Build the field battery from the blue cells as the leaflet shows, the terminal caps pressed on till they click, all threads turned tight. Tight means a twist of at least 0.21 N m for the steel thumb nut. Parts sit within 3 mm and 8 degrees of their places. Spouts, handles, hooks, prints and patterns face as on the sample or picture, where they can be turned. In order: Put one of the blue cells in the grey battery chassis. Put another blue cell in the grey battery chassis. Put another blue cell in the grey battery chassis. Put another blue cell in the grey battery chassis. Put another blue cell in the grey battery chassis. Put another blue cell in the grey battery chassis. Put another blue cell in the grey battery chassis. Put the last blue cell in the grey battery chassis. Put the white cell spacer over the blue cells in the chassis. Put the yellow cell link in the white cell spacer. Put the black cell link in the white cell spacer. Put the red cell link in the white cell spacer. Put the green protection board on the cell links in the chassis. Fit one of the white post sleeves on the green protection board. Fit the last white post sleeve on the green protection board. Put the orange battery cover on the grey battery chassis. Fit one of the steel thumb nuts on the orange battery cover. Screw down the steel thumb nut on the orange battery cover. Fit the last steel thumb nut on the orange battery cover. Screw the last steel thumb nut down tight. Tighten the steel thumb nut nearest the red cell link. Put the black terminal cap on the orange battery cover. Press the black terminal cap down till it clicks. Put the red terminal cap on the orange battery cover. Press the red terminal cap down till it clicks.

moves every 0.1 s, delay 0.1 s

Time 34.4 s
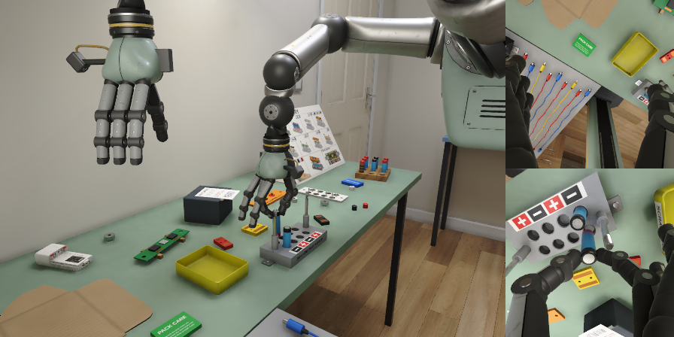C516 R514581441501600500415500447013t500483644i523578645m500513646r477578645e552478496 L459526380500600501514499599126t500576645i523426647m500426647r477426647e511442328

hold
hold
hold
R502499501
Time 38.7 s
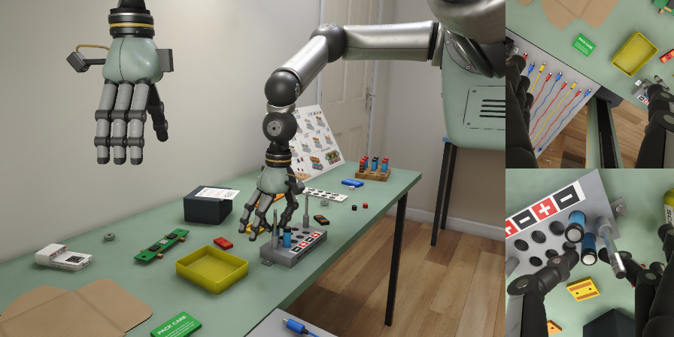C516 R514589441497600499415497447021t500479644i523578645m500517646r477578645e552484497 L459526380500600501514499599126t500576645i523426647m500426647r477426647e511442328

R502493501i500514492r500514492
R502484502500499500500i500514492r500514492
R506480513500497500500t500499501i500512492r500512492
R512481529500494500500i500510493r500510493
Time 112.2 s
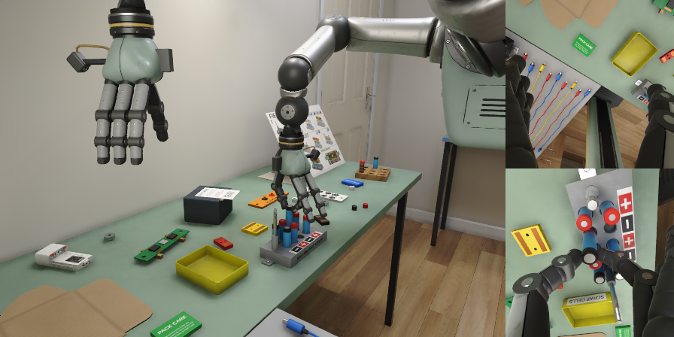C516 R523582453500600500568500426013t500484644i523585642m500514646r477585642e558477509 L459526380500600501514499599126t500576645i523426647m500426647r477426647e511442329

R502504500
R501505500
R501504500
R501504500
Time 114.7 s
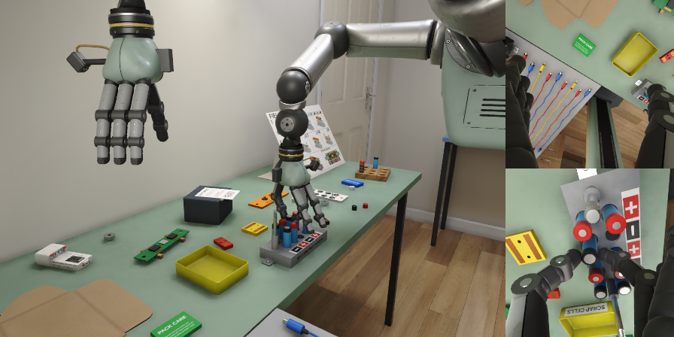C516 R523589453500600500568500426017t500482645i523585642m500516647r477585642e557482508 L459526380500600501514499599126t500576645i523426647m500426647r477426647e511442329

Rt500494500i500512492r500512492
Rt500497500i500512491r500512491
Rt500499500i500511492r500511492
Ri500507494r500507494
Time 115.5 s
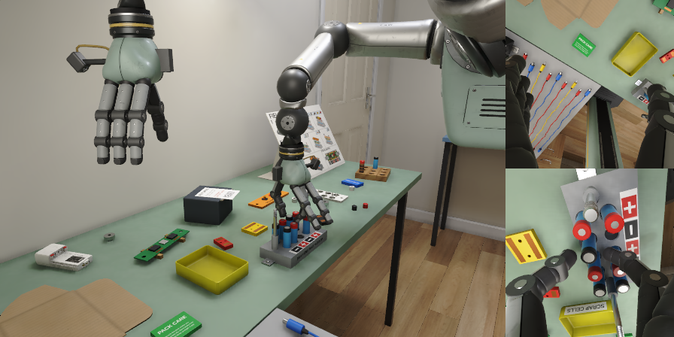C516 R524587453500600500568500426028t500476645i523602630m500522647r477602630e557480509 L459526380500600501514499599126t500576645i523426647m500426647r477426647e511442329

R513460513
R523465523
R532476532e527473529
R536488537e531475530
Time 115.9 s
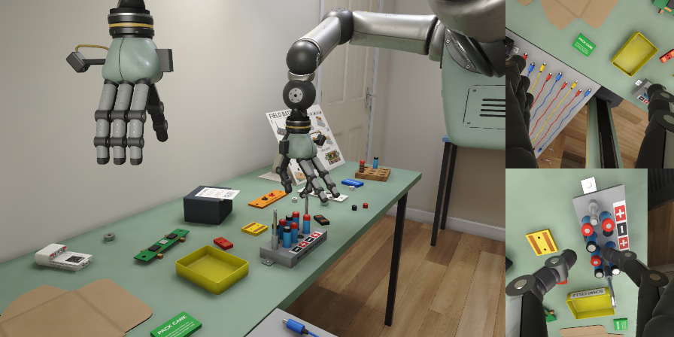C516 R527573457500600500568500426028t500476645i523603629m500522647r477603629e564471517 L459526380500600501514499599126t500576645i523426647m500426647r477426647e511442329

R539497539e534487533
R540502539e537498535
R539503539
R539504539
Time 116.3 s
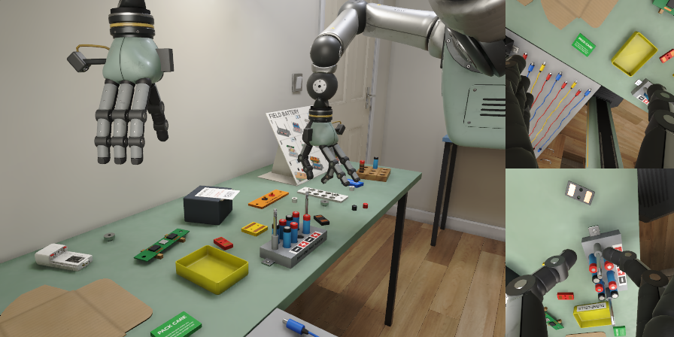C516 R544569473500600500568500426028t500476645i523603629m500522647r477603629e579464531 L459526380500600501514499599126t500576645i523426647m500426647r477426647e511442329

R539504539
R539504539
R539503539
R538503539
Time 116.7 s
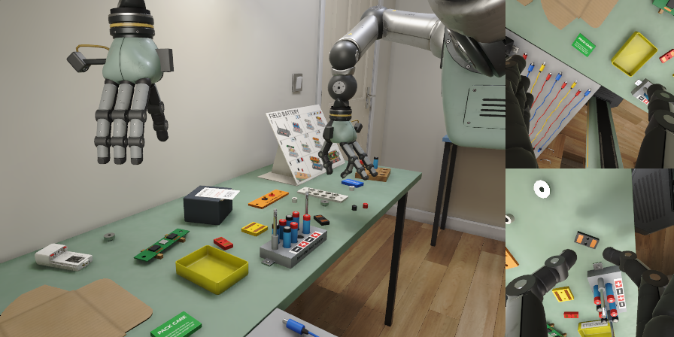C516 R563571492500600500568500426028t500476645i523603629m500522647r477603629e601467546 L459526380500600501514499599126t500576645i523426647m500426647r477426647e511442328

R537504541501500499500
R536504542
R535503542
R534503543
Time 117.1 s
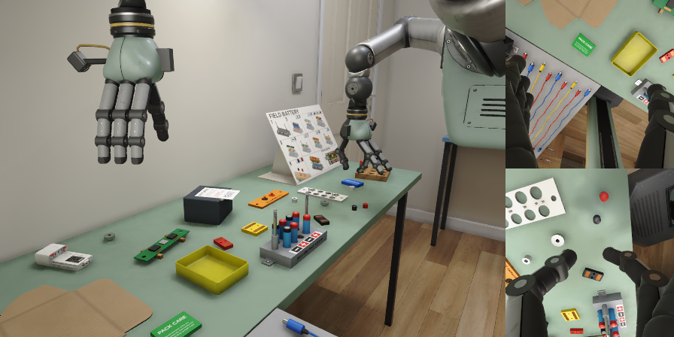C516 R579573510500600500568500426028t500476645i523603629m500522647r477603629e631473553 L459526380500600501514499599126t500576645i523426647m500426647r477426647e511442329

R532504544
R530504545
R528503545
R527504546500500499500
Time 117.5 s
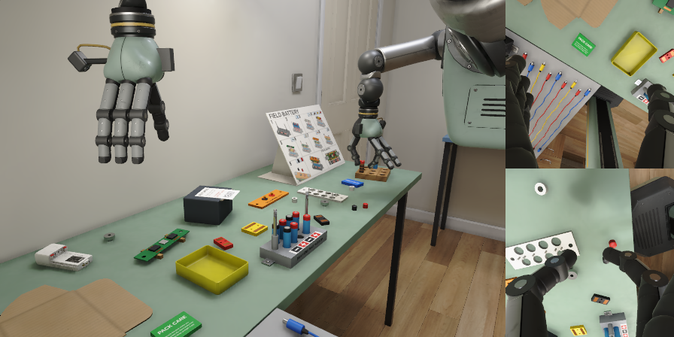C516 R593575529500600500568500426028t500476645i523603629m500522647r477603629e659483550 L459526380500600501514499599126t500576645i523426647m500426647r477426647e511442329

R526504547
R525503548
R523503549e516502493
R522503549e509499496
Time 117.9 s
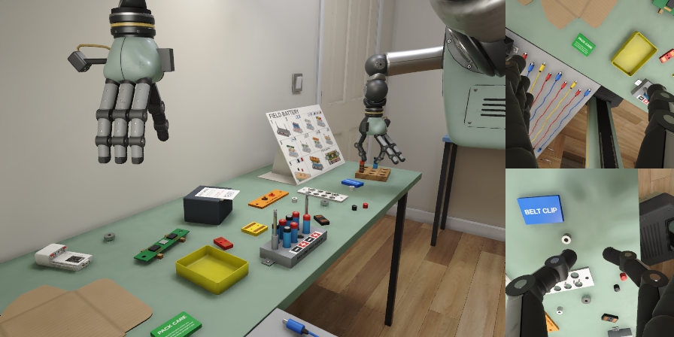C516 R604577550500600499568499426028t500476645i523603629m500522647r477603629e674490544 L459526381500600501514499599126t500576645i523426647m500426647r477426647e511442329

R521503548e504498498
R521503549
R521502548
R521503548
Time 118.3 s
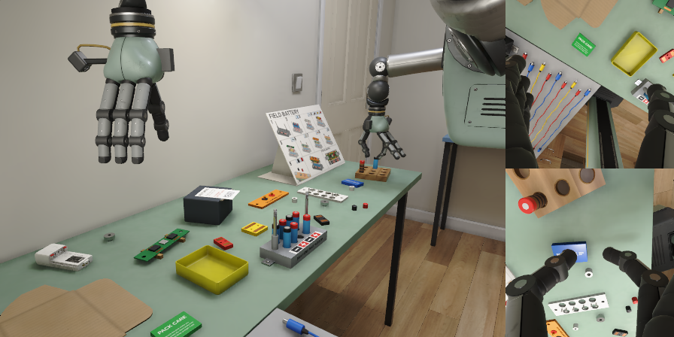C516 R614578572500600499568499426028t500476645i523603629m500522647r477603629e677490542 L459526381500600500514500599126t500576645i523426647m500426647r477426647e511442329

R521503548
R520502548
R520502545
R516501536
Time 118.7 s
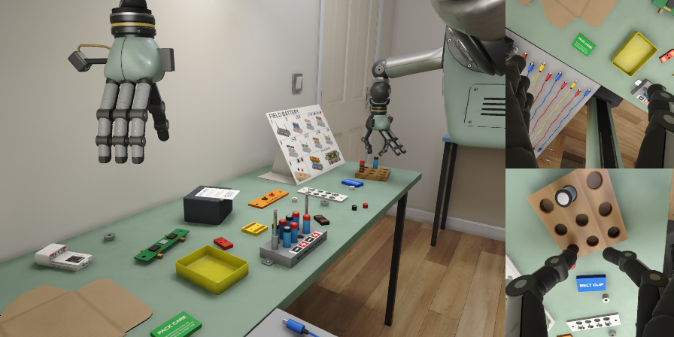C516 R623580594500600499568499426028t500476645i523603629m500522647r477603629e672488545 L459526381500600500514500599126t500576645i523426647m500426647r477426647e511442329

R512500525
R506499512
R502499502
hold
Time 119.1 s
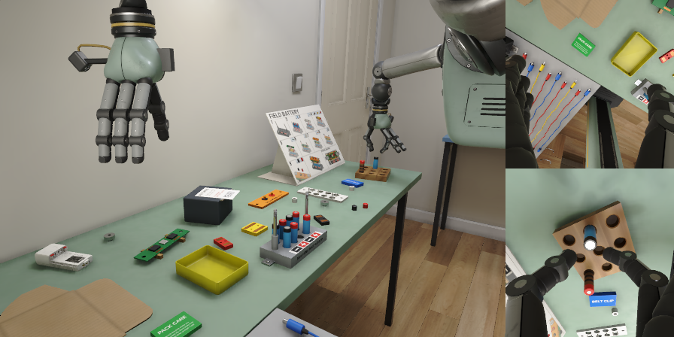C516 R629581606500600500568500427028t500476645i523603629m500522647r477603629e666488548 L459526381500600500514500599126t500576645i523426647m500426647r477426647e511442329

hold
R500499499
hold
R500503499
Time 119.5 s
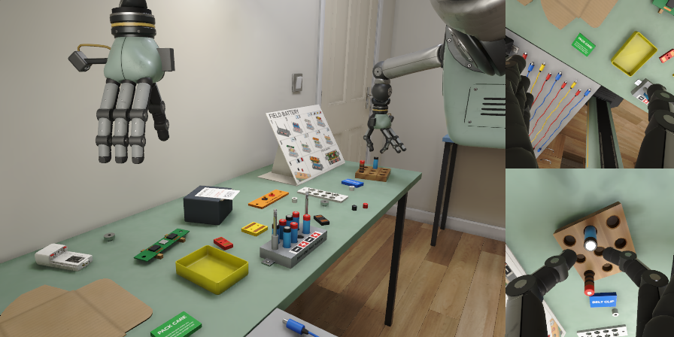C516 R629581606500600500568500426028t500476645i523603629m500522647r477603629e666488548 L459526381500600500514500599126t500576645i523426647m500426647r477426647e511442329

R499510498500500501500
R499514497
R500513498
R500510499
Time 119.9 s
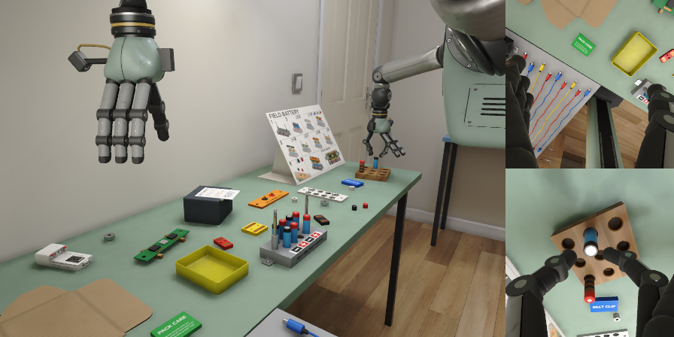C516 R628586606500600500568500426028t500476645i523603629m500522647r477603629e666488548 L459526381500600500514500599126t500576645i523426647m500426647r477426647e511442329

R501507499
R501504499
hold
hold
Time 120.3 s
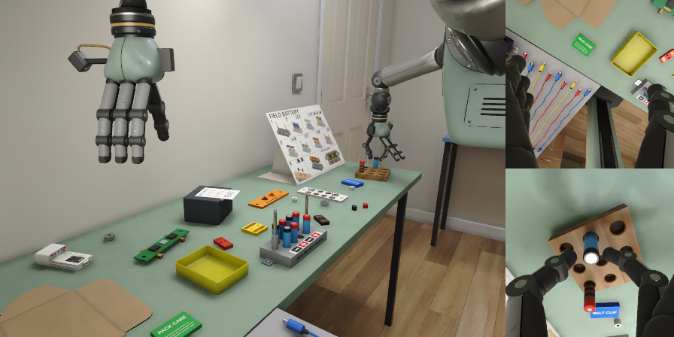C516 R628589606500600500568500427028t500476645i523603629m500522647r477603629e664488548 L459526381500600500514500599126t500576645i523426647m500426647r477426647e511442329

hold
hold
R500498498
R499498497
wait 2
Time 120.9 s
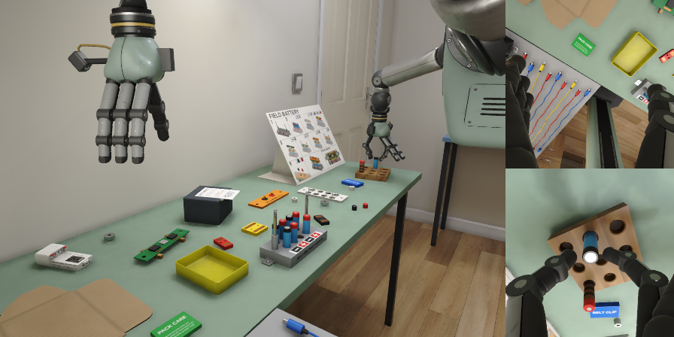C516 R628589606500600500568500426028t500476645i523603629m500522647r477603629e665488548 L459526381500600500514500599126t500576645i523426647m500426647r477426647e511442329

hold
Rt500504500m500496500
Rt500505500m500495500
Rm500495500
Rt500505500m500495500
Rt500505500m500495500
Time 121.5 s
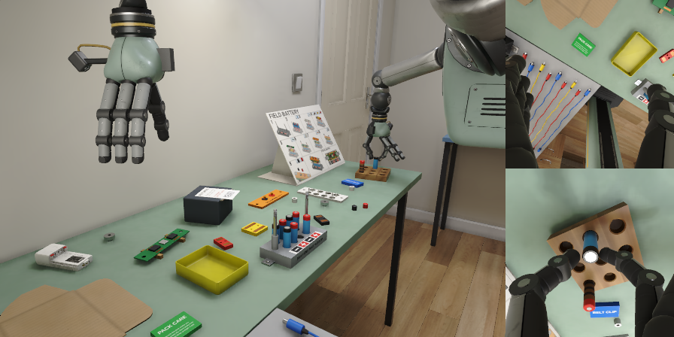C516 R628589606500600500568500426020t500480645i523603629m500518647r477603629e665488548 L459526381500600500514500599126t500576645i523426647m500426647r477426647e511442329

Rm500495500
Rt500501500m500499500
Rt500504498i500499501m500491496r500499501
Rt500509496i500496504m500484493r500496504
Rt500512495i500494505m500480491r500494505
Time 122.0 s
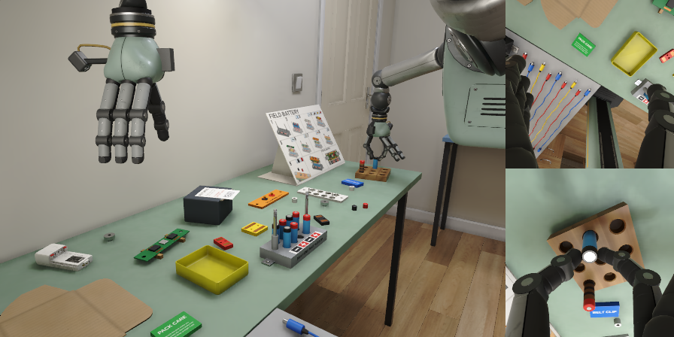C516 R628589606500600500568500426015t500483645i523602629m500516647r477602629e665488548 L459526381500600500514500599126t500576645i523426647m500426647r477426647e511442329

R501493498i500493506m500482492r500493506
R500485498t500512495i500494505m500482492r500494505
R497475497500501500500i500494505r500494505
R491466495500502500500i500493505r500493505
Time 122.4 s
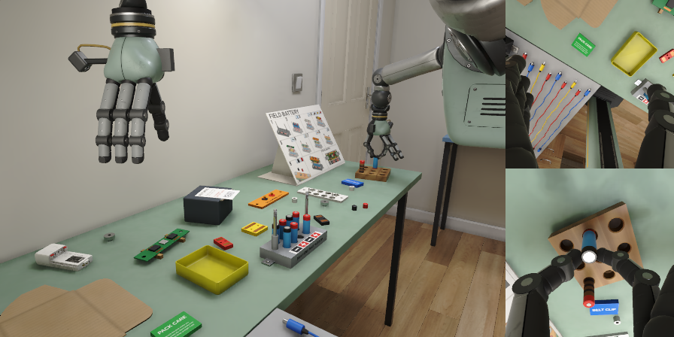C516 R628586605500600500568500426013t500484644i523596635m500514646r477596635e666488548 L459526381500600500514500599126t500576645i523426647m500426647r477426647e511442329

R485467492500502500500
R479476490500502500500
R475483489500503500500i500497502r500497502
R471485488500504499500
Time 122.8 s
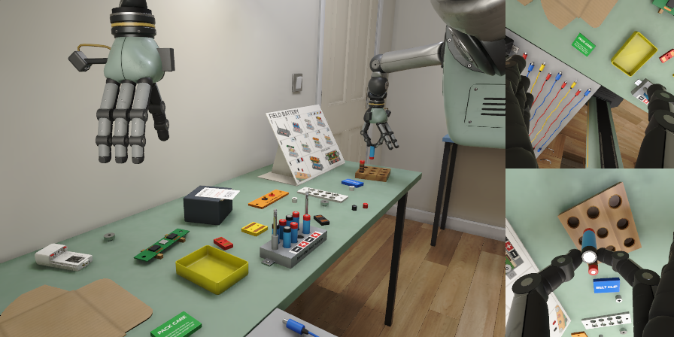C516 R622574603499600500566501424013t500484644i523590639m500514646r477590639e666487548 L459526381500600500514500599126t500576645i523426647m500426647r477426647e511442329

R462487484500504500500e479490507 Le499501502
R454489480500504500500
R448489477500505500500
R450491475500505500500
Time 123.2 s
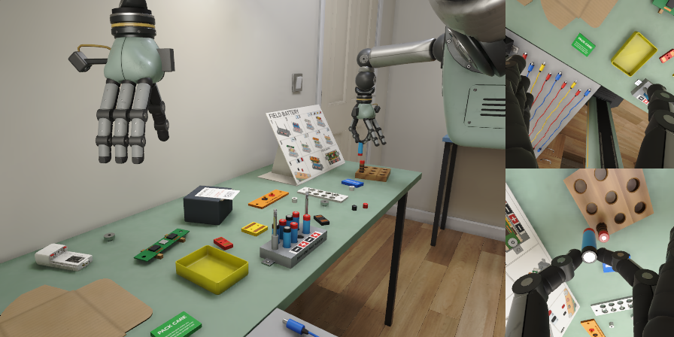C516 R606569597500600500561501421013t500484644i523588641m500514646r477588641e659484550 L459526381500600500514500599126t500576645i523426647m500426647r477426647e511442329

R455493472500505500500
R457492468500505501500
R462492464499505501500e476491503
R465491461499505500500e477487502
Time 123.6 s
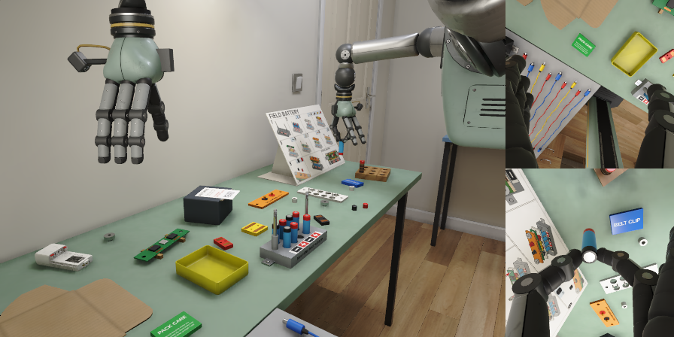C516 R584566585500600501554500416013t500484644i523587641m500514646r477587641e648480553 L459526381500600500514500599126t500576645i523426647m500426647r477426647e511442329

R468491457500505500500e479487501
R472492455500505500500e481488500
R475491452500506501500e482486499
R479491451500506501500e481486498
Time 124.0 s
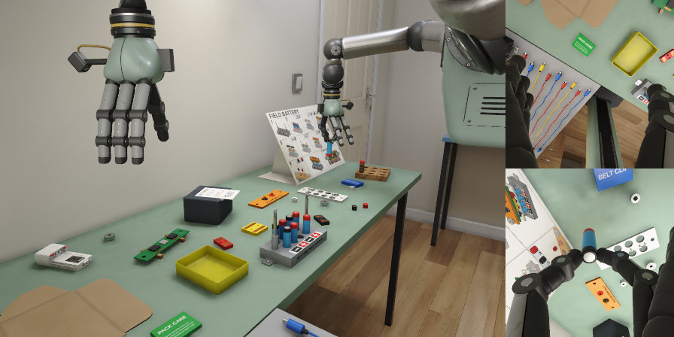C516 R570563567500600500548500412013t500484644i523587641m500514646r477587641e639474553 L459526381500600500514500599126t500576645i523426647m500426647r477426647e511442328

R482491449500505500500e480487498
R484492449499505500500e476484496
R484492449499505500500e473484495
R484492449500505500500e472488495
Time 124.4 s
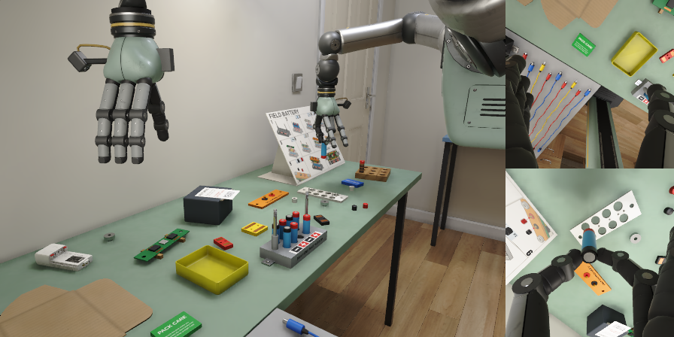C516 R561559545500600500540500409013t500484644i523587641m500514646r477587641e631468552 L459526381500600500514500599126t500576645i523426647m500426647r477426647e511442328

R484492448499505501500e469486492
R485492448499505501500e468480489
R485491449500505500500e464482487
R485492449500505500500e461487485
